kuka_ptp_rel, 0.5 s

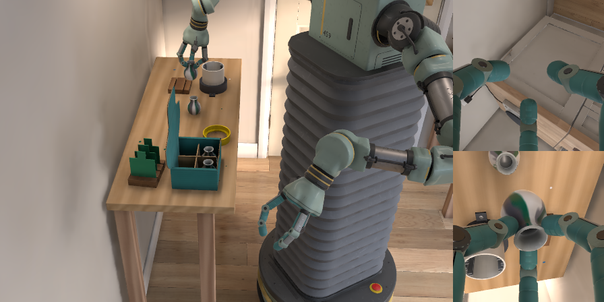R joints 25 86 -40 125 95 -99 129, 346 -482 193, 12 -20 -97, 51 -83 24, 24, tips 0 -19 146, 19 11 146, -17 10 146. L joints 31 64 -38 115 57 -78 72, 549 408 210, 68 9 -73, -73 -6 -69, 40, tips 0 28 146, 24 -14 146, -24 -14 146. Torso joints 483. Base. Camera 1021 1075 1042, -37 -71 -59, -89 46 0

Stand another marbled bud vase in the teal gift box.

R: PTP_REL {A1 15.84, A2 -19.34, A3 -12.19, A4 4.57, A5 7.49, A6 -23.86, A7 18.80}
R: GRIP(9.3)
L: PTP_REL {A1 -0.01, A2 0.08, A3 0.03, A4 0.12, A5 0.04, A6 -0.04, A7 0.07}
L: GRIP(40.4)
